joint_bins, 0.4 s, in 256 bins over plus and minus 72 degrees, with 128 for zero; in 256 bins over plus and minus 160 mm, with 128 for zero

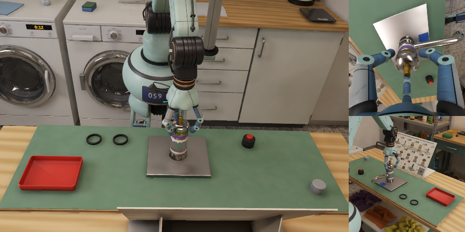R joints -8 19 110 -2 44 -123, 435 63 146, -1 -1 -100, -68 73 0, 59, tips 0 -37 147, 32 19 147, -33 19 147. Torso joints 280. Base. Camera 1175 -7 764, -79 5 -62, 3 100 5

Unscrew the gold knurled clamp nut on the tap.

128 128 128 128 128 213 107 128 128 128 128 128 128 128 128 128 128 128 128 128
